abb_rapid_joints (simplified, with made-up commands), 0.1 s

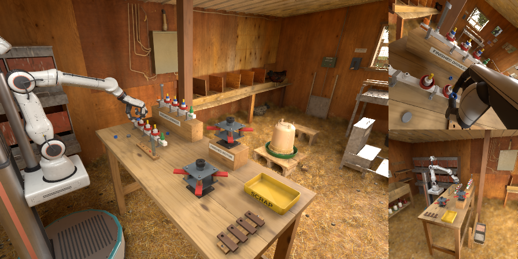R joints -5 -12 119 -28 42 16, 573 26 1008, 3 -1 -100, 98 -19 4, 6, tips 24 48 154, 25 86 156, 9 64 89, -15 60 80, -31 60 72. Torso joints 402. Base. Camera 76 -1236 1522, 56 72 -41, 79 -61 0
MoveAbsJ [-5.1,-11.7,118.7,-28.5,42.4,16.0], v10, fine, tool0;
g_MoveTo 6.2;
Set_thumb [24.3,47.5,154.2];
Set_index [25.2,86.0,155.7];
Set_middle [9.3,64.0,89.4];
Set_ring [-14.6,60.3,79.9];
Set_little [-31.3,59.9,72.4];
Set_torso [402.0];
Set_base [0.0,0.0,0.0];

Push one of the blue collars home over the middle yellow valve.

MoveAbsJ [0.0,-6.8,111.5,-13.7,41.7,-5.7], v600, fine, tool0;
g_MoveTo 0.0;
Set_thumb [25.8,61.5,148.0];
Set_index [27.5,73.3,149.9];
Set_ring [-14.9,60.7,79.8];
Set_little [-30.7,59.8,72.1];
